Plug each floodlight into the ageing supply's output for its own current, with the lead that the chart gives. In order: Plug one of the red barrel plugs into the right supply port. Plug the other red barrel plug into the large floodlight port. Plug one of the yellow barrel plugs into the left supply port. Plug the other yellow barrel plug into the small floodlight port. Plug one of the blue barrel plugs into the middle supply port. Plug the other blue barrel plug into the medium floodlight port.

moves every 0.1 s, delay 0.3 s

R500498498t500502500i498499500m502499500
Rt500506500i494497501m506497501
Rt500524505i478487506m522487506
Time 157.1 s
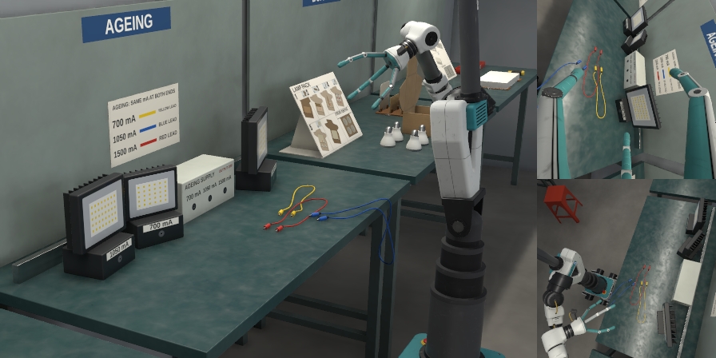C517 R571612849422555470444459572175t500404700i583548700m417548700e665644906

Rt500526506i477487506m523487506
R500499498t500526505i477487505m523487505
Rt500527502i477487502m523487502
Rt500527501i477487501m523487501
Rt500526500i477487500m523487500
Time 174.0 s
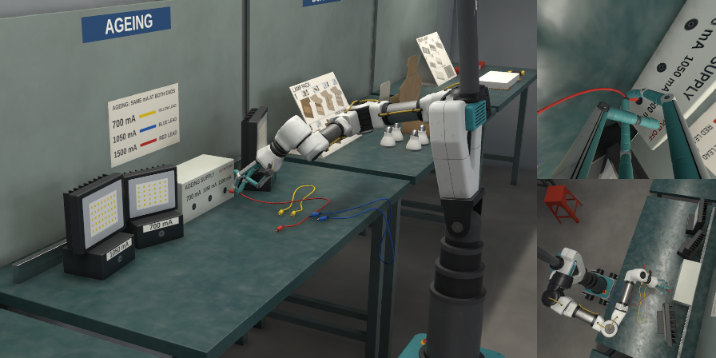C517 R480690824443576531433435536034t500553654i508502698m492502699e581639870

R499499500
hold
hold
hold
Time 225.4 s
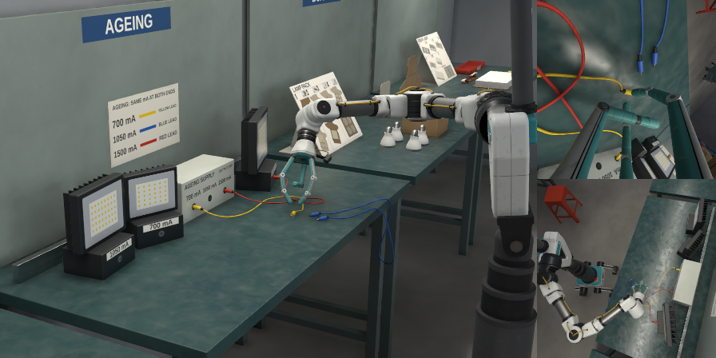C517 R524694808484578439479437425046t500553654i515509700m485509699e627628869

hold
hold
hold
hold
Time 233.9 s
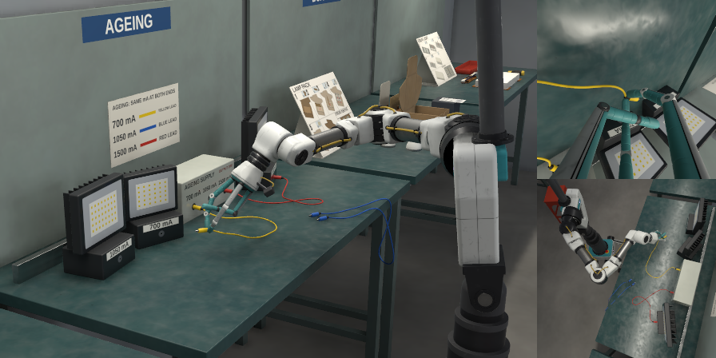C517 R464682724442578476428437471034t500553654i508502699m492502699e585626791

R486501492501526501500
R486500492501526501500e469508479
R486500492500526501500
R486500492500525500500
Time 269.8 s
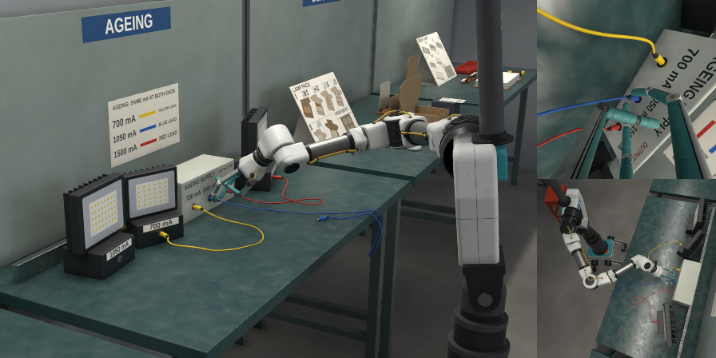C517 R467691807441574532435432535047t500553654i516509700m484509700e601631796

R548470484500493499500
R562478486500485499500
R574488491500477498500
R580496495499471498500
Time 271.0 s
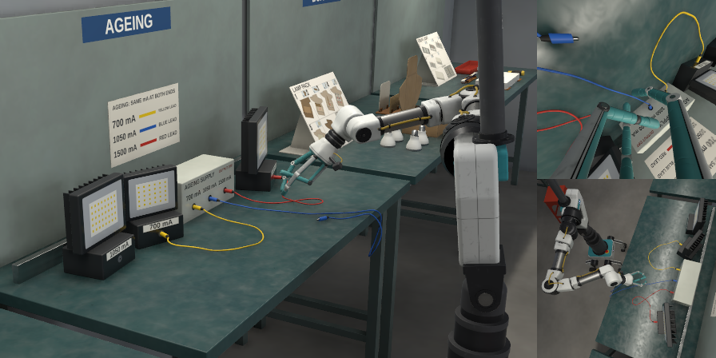C517 R520682800436577495424436491047t500553654i515509700m484509700e655611796

R552501496499476499500
R541500497499481499500
R528499498499486499500
R519499499499491499500
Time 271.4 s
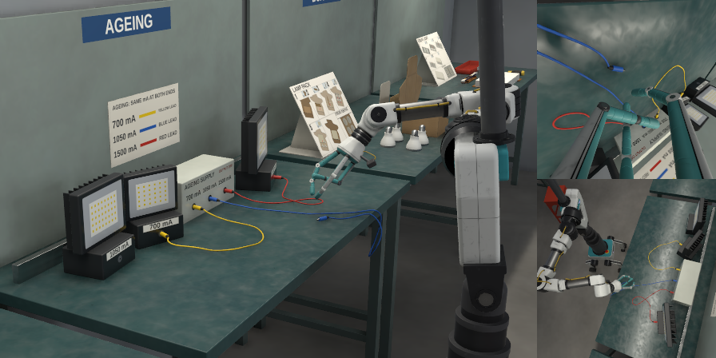C517 R543684798442577475430437468047t500553654i515509700m484509700e671609790

hold
R506499499
R503499499500499500500
hold
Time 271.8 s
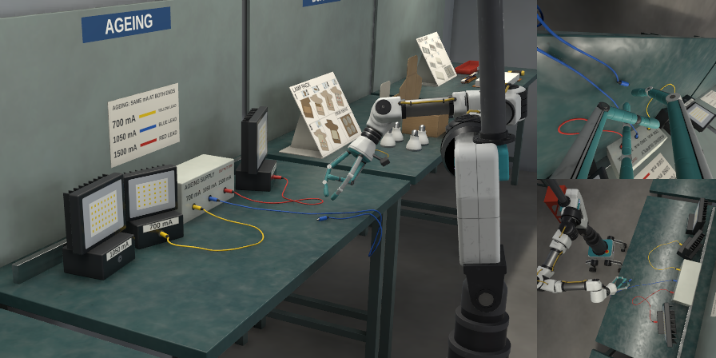C517 R552684797447577466435437458047t500553654i515509700m484509700e675609787

hold
hold
R498505497
R496511496501500500500
R493520493
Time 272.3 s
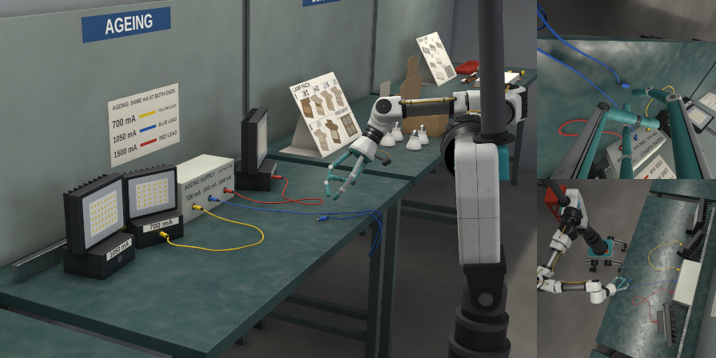C517 R553684797447577465435437457047t500553654i515509700m484509700e675609787

R491525492
R491528492
R493527493
R495523495
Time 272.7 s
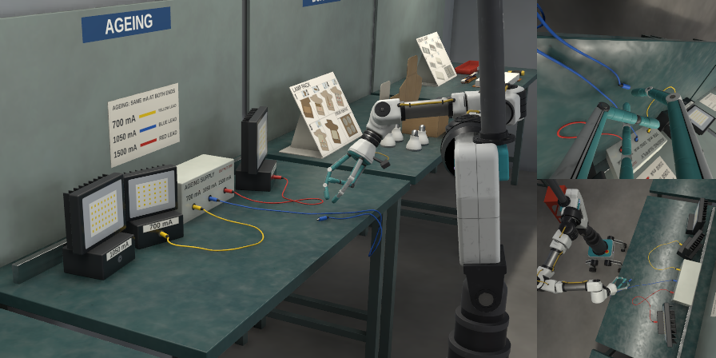C517 R552687797448578465435437457047t500553654i515509700m484509700e674609788

R497518496
R498513497
R499508498
R500504498
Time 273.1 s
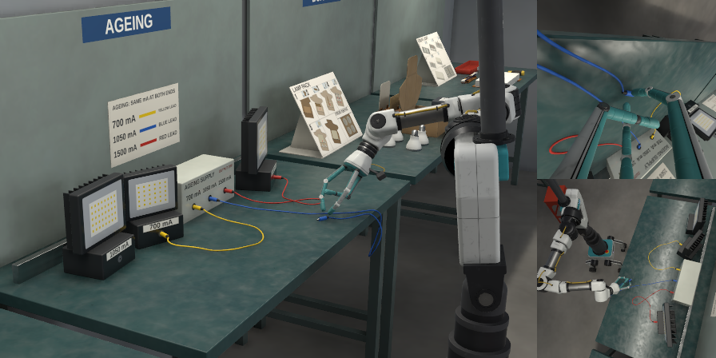C517 R550696795448578465435437457047t500553654i515509700m484509700e670609790

hold
hold
hold
Ri490494500m510494500
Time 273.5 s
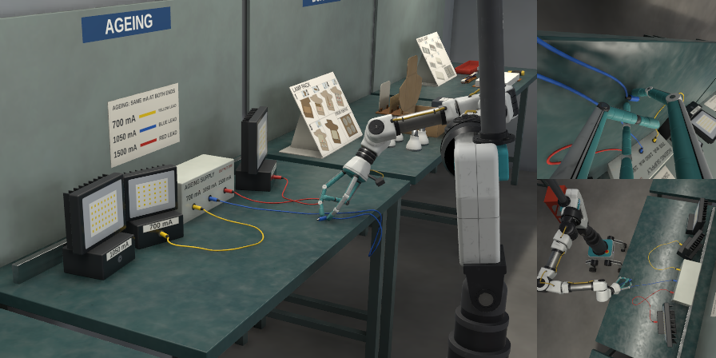C517 R549699795448578465435437457047t500553654i515509700m484509700e669610791

Ri485491496m516491496
Ri482489494m515491496
Ri484490493m520488492
Rm520489491
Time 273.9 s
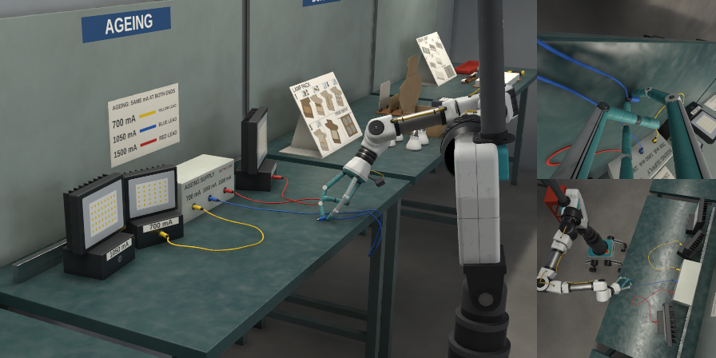C517 R549699795447578465435437457041t500553654i512508701m488507700e669610791

hold
R502501499500499499500i485494494m517492492
Rm516494493
hold
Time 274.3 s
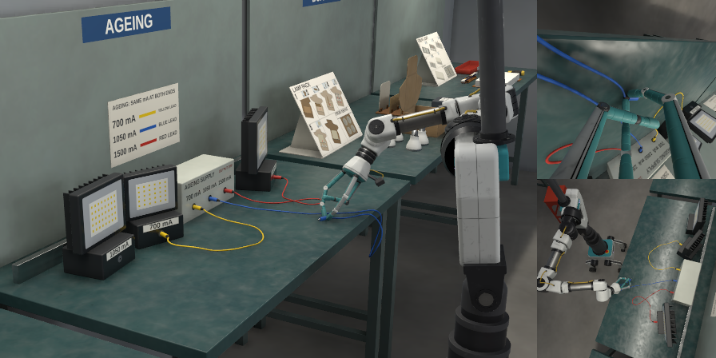C517 R549699795447577465436437457035t500553654i510503699m492502699e669610791

hold
hold
hold
R501494498
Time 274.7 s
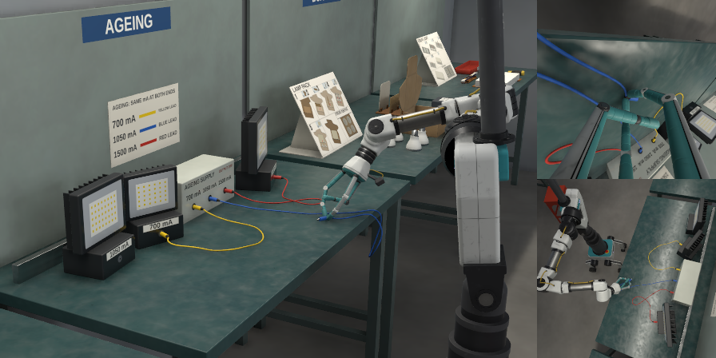C517 R549699795448578465436437456034t500553654i509503699m493502698e668610791

R500487498
R497477495
R493470492
R491469489
R490472489e498502501
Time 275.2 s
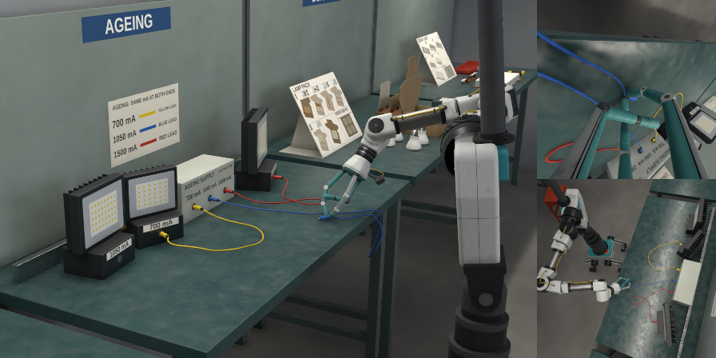C517 R549697795448578465435437456033t500553654i509500698m493499698e669610791

R491477489500499500500e499505501
R492481491e496503502
Re496503502
R497493496
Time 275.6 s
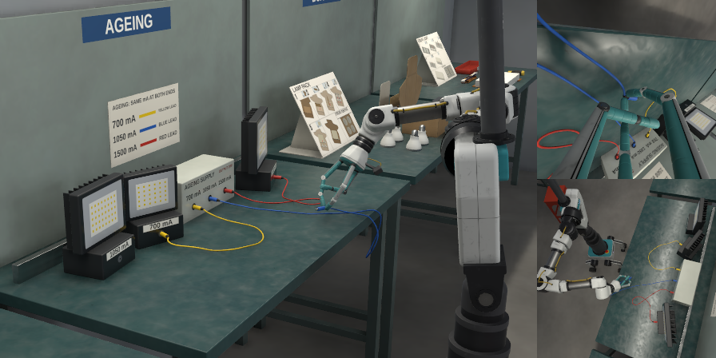C517 R546689792448578465435437456033t500553654i509500698m493499698e669609790

R499496497
hold
hold
hold
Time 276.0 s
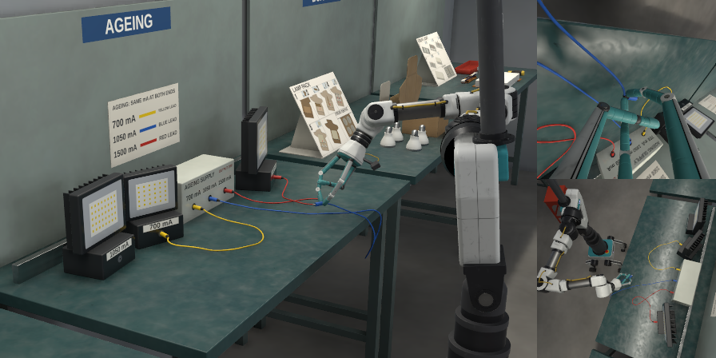C517 R544685790448578464436437456033t500553654i509500698m493499698e669610790

R495498493
R490499487
R482499479
R477499473501501500500
R471498467
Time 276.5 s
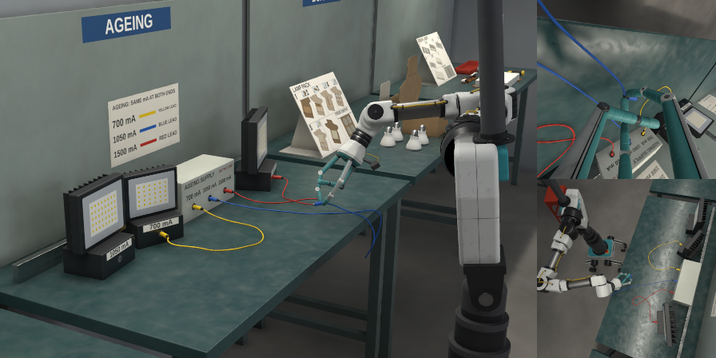C517 R544685789448578464436437456033t500553654i509500698m493499698e669610791

R467498462500502501500
R464498458
R463499457
R462498456500501501500
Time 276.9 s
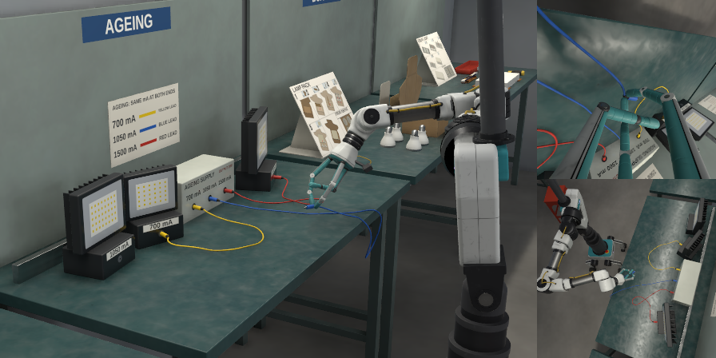C517 R536685782448578465435438456033t500553654i509500698m493499698e664610793

R462499456
R462499456500502500500
R462498456
R462498456500502501500
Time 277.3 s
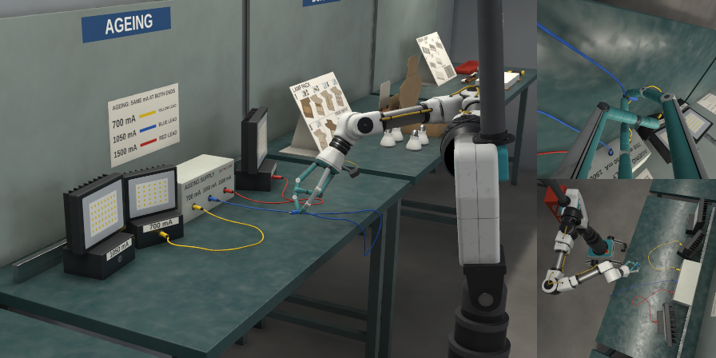C517 R525685769448578466435437457033t500553654i509500698m493499697e655612796

R462498456
R462498456
R462498456500501501500e451513503
R462499456
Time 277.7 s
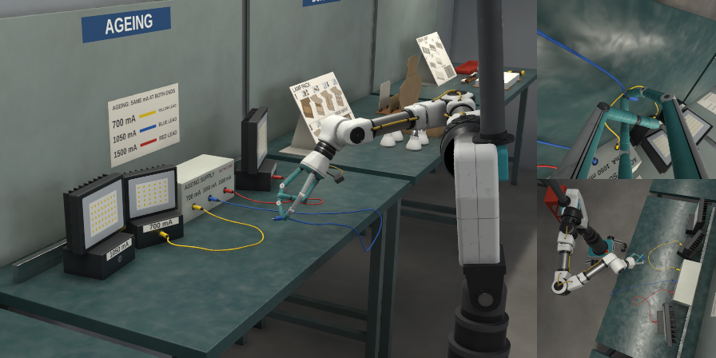C517 R513685756447578467434437458033t500553654i509500698m493499697e642616799

R462499456500502501500
R462498456
R462498456
R462498456
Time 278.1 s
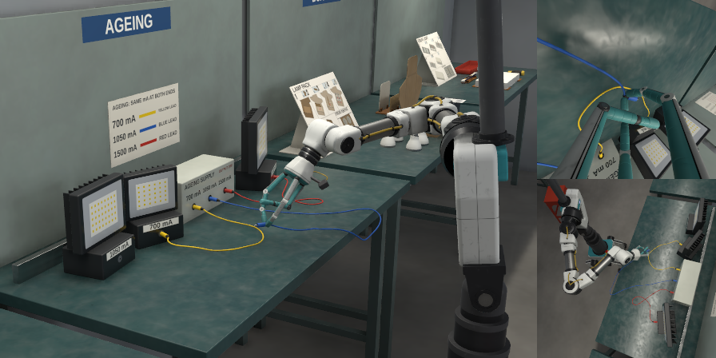C517 R501685743446578467434437459033t500553654i509500698m494499697e627621801

R462498456500502500500
R462498456
R462499456
R462499456501502501500
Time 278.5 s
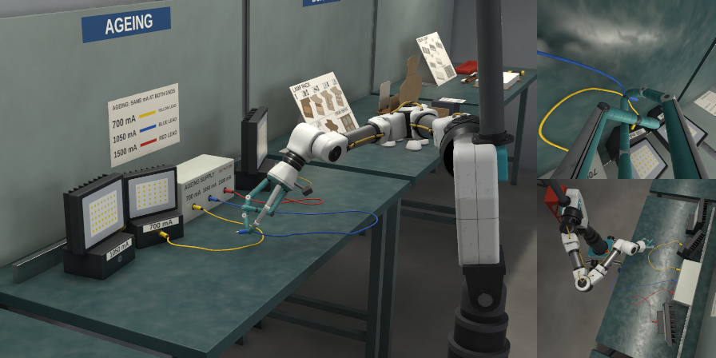C517 R489685730446578467434437460033t500553654i509500698m494499697e610625799

R462499456501503501500
R462498456500505501500e450511475
R463498456500507501500e450509472
R463498455500510501500
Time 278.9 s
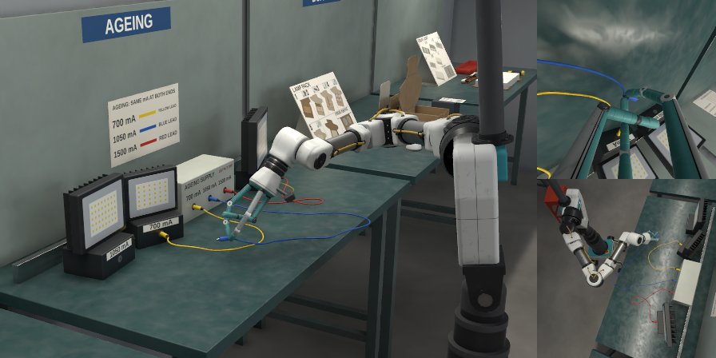C517 R477685717445578469433437461033t500553654i509500698m494499697e593629794

R463498455500512501500
R463498455500514501500
R463499455500516501500
R463498455500517501500
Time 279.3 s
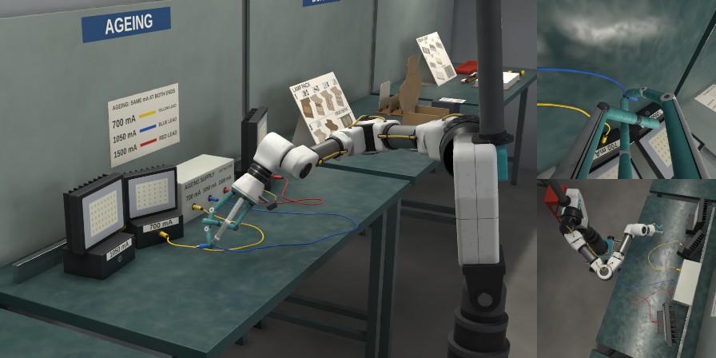C517 R465685704443578473430437466033t500553654i509500698m494499697e576633785

R464499456500518501500e453507449
R465499460500518500500
R468499466500519501500
R472499475500520501500
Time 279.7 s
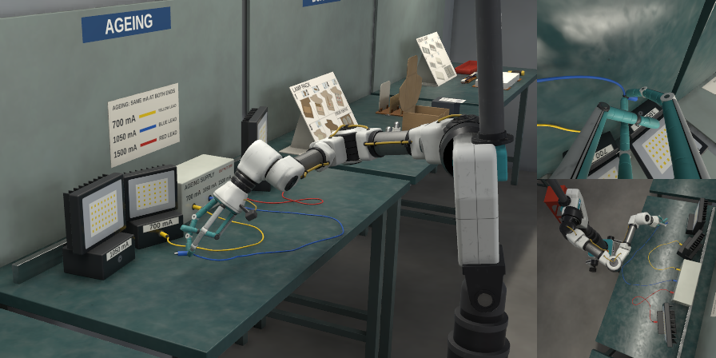C517 R453685691439578482426437478033t500553654i509500698m494499697e561637772

R475499484500521501500
R478498493500521501500
R481499499500522501500
R483499504500522501500
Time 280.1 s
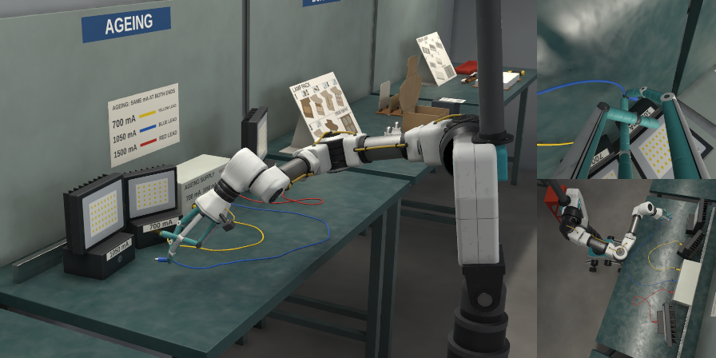C517 R442686682437578495423437493033t500553654i509500698m494499697e548638756

R483500506500522500500e484498469
R482501508500521500500
R480503509500519500500
R479508509501515500500
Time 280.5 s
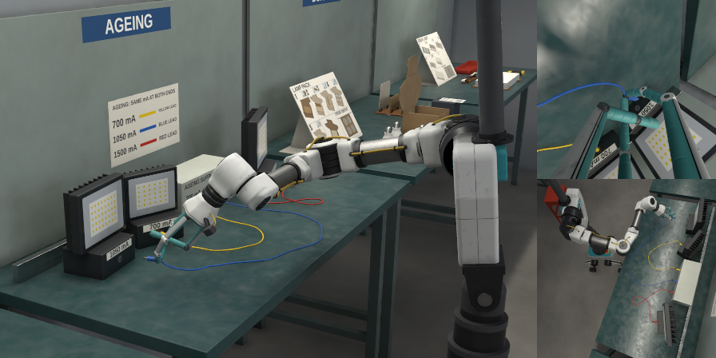C517 R436686683437577509424437512033t500553654i510499698m494499697e542639746

R478511509501510501500
R480513508
R482512507
R486510507
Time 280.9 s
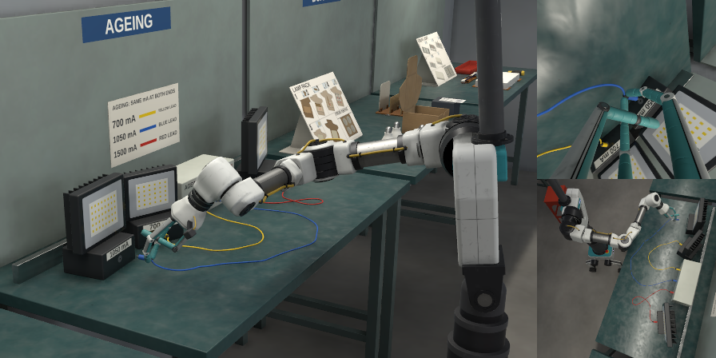C517 R430687687441578521427437526033t500553654i510499698m493499697e538638737

R489508504
R494505502500500500500
hold
hold
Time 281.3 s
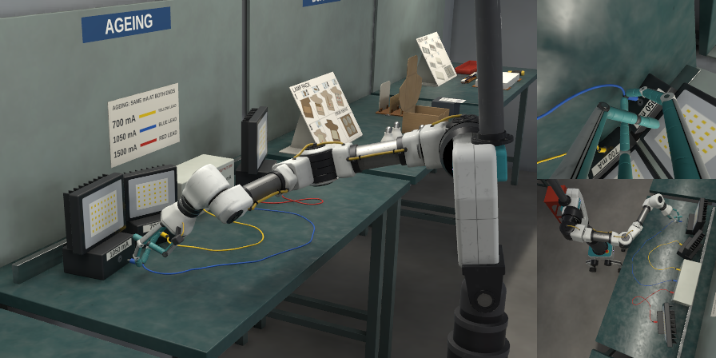C517 R424691689441577523428436528033t500553654i510499698m493499697e537640732

hold
hold
R498498502500500499500
R496497505499500498500
R493495509498500496500
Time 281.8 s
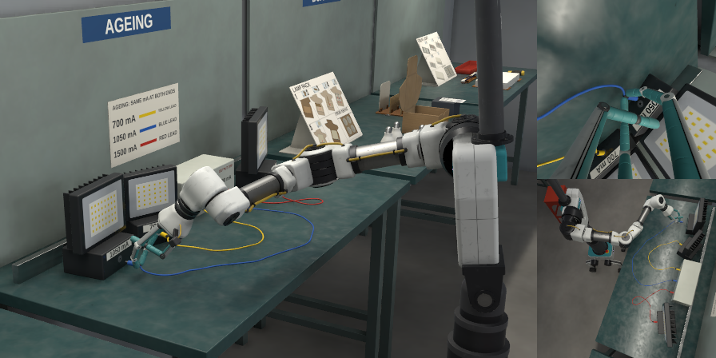C517 R423693690441577523428437528033t500553654i510499698m493499697e537640731

R492495510498500495500
R493495510
R494497508499500497500
R496499505
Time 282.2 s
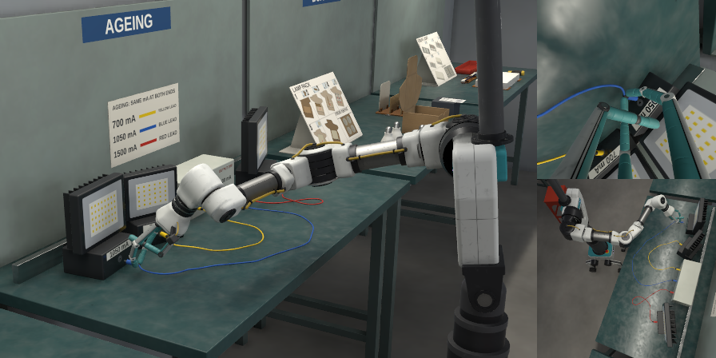C517 R422692692443579522426439529033t500553654i510499698m493499697e536639731

hold
R499500501
R500499500
hold
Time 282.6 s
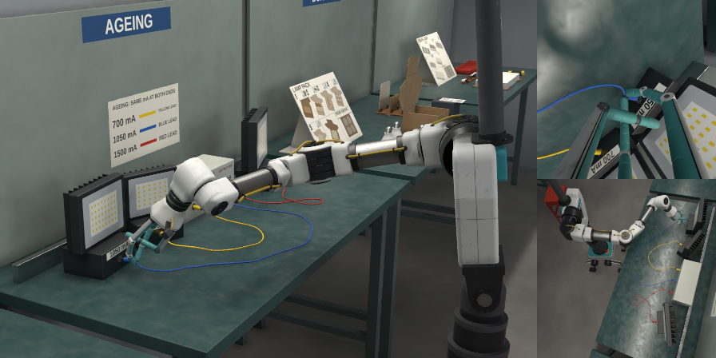C517 R420692694446581522424442530033t500553654i510499698m493499697e536637730

hold
R500499500
R500499501
R499500502
R499500502
R498501502
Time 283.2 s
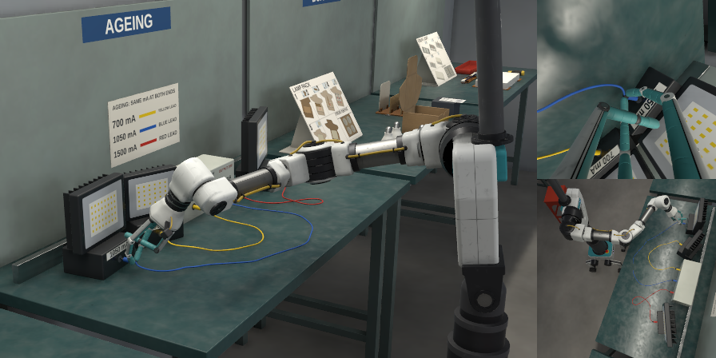C517 R419692695446581521424442530033t500553654i510499698m493499697e536637729

R498500502
R497499501
R496498501
R495497502e497495495
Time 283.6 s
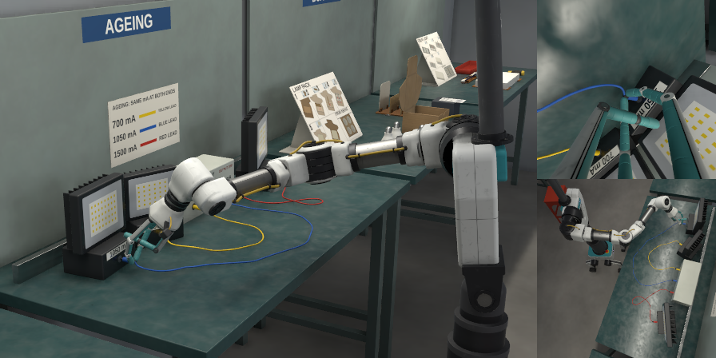C517 R419693696446581522424442530033t500553654i510499698m493499697e536637729

R494496503
R493496504
R493496504
hold
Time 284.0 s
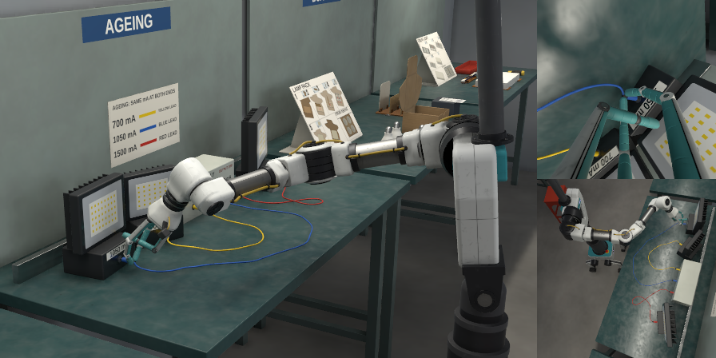C517 R418693696446581521424442530034t500553654i509497698m493497697e535637729

hold
hold
hold
R497498502
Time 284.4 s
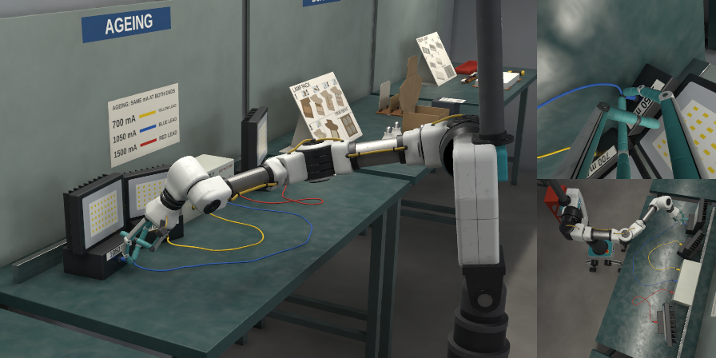C517 R416692697446582521424442530037t500553654i509493697m493493696e535636728

R497497502
R495497502
R494497502
R493497503
R492497504
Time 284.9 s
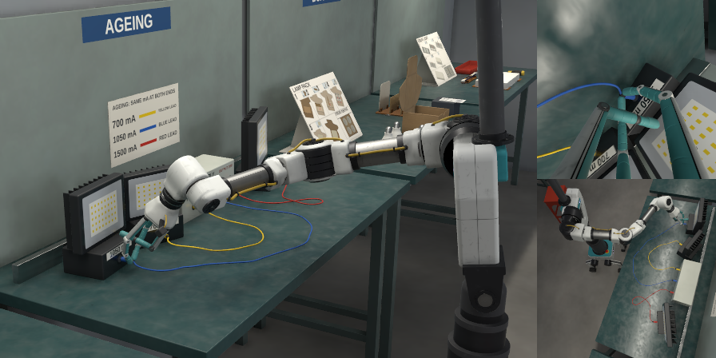C517 R416692697446582521424442530037t500553654i509492696m493493696e535636727

R492497505
R492497505
R493497505
hold
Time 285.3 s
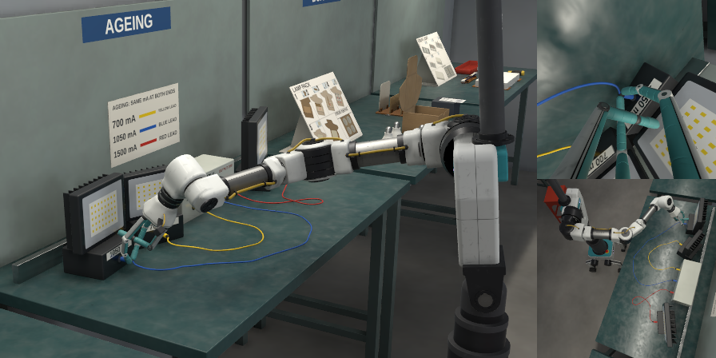C517 R415691697446582521424442530040t500553654i509490695m493490695e534635726

R500499502
R503500500m515508497
R506502499
R508502497m515506496
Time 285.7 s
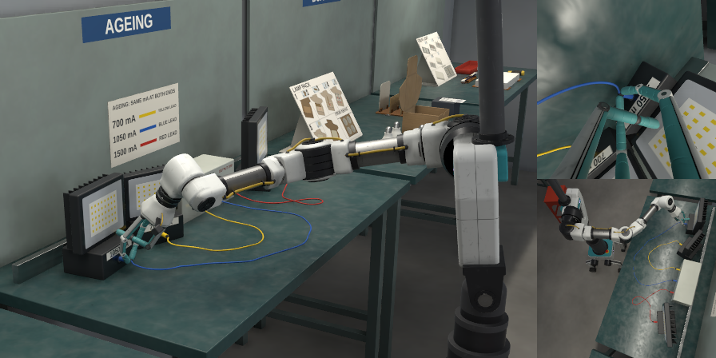C517 R414691697446582521424443530041t500553654i509489695m493489695e534635725

R508502497
R508502497
R507501497
R507500497
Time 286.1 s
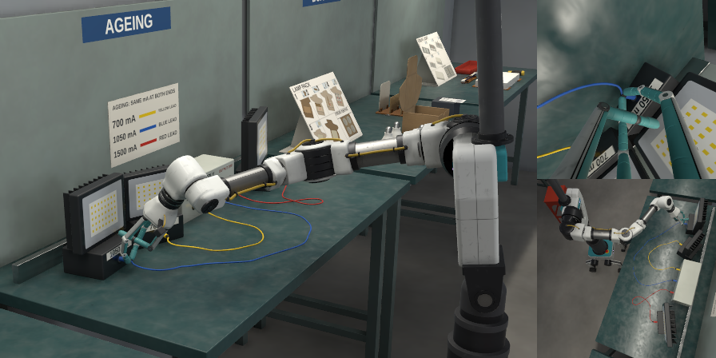C517 R415692697446581521424442530035t500553654i510495697m493495696e534636727

hold
hold
hold
R503498498i485496494
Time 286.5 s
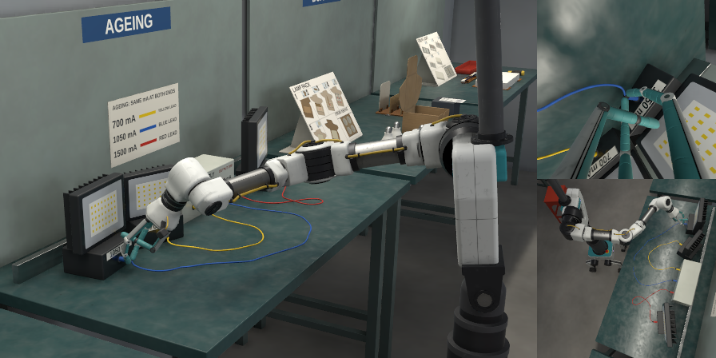C517 R417693697446581521424442530033t500553654i510500699m494500697e535637728

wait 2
Ri510506500m489506499
Ri511506500m491505498
Ri511506499m491504498
Ri505503500m492505501
Ri498501501m497503504
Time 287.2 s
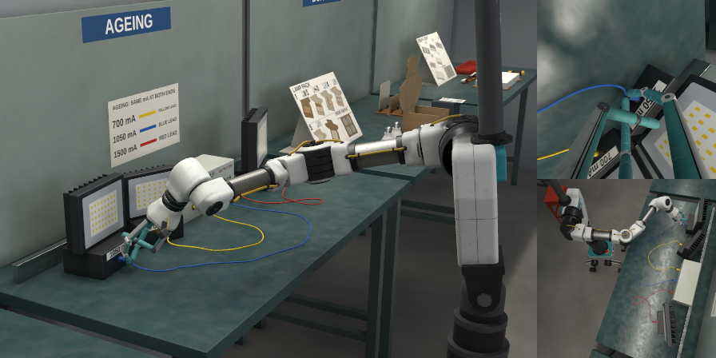C517 R417693696446581521424442530033t500553654i510502699m494501696e535637729

Ri495500501m499503504
Ri495500501m502501503
Rm502500501
hold
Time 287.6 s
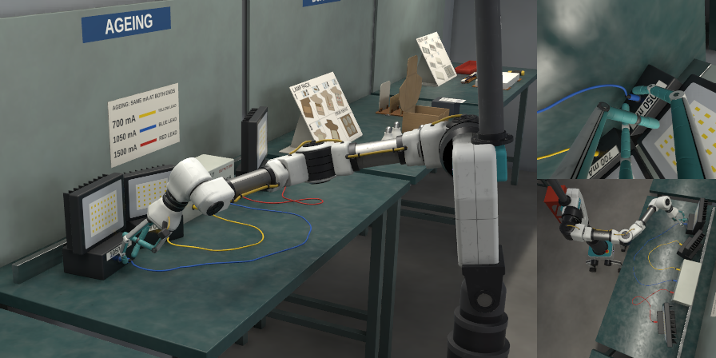C517 R418693696446581521424442530049t500553654i520508698m484507695e535637729

hold
R505491497
R510483495
R519474492e501490512
R527467489e502488516
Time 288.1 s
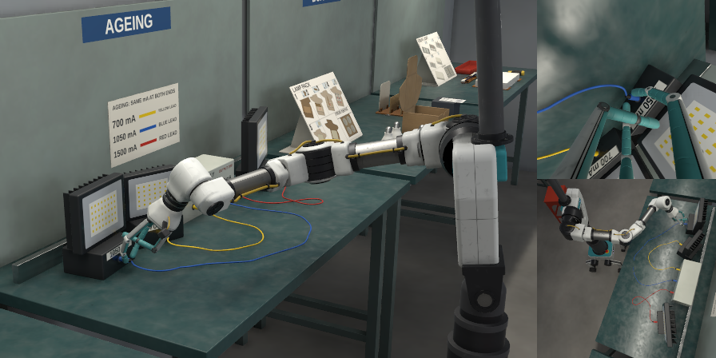C517 R418693696446581521424442530046t500553654i515508700m485509699e535637729

R533461486e503486518
R536455485e502485516
R534449485e501481513
R530443487e499477509
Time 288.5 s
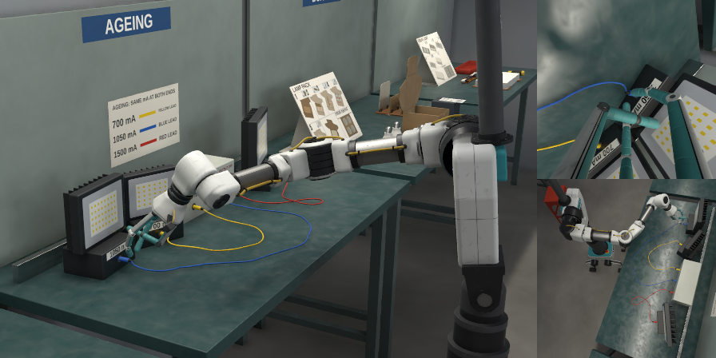C517 R422687694446581522424441530046t500553654i515508700m485509699e536635732

R527440488e498474505
R525438489e498472503
R525438489e497471500
R525438489e497471498
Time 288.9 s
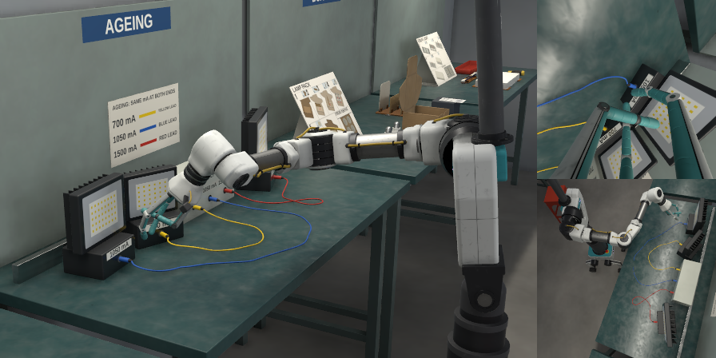C517 R432672690445581521425441529046t500553654i515508700m485509699e537630738

R524441490e497470497
R522445490
R519453492
R516461493
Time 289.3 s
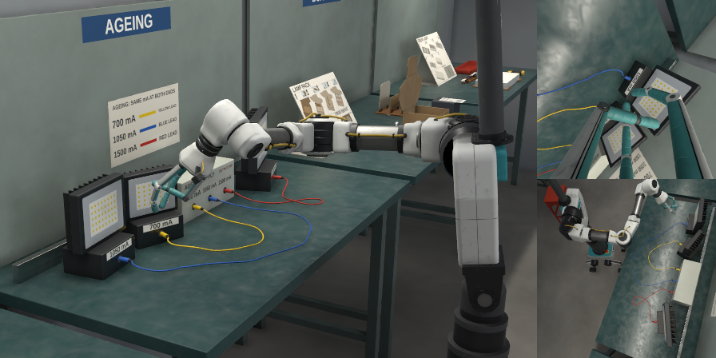C517 R439653687445581521425441530046t500553654i515508700m485509699e536621739

R512470495e500482498
R509477495e501482500
R506485497e501486501
hold
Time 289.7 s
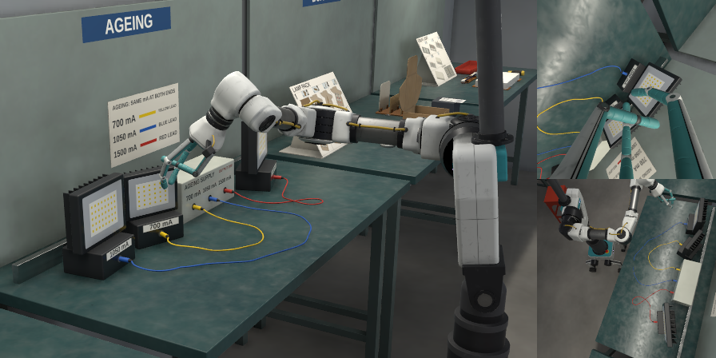C517 R445638685446581521424442530046t500553654i515508700m485509699e536613738

hold
hold
hold
hold
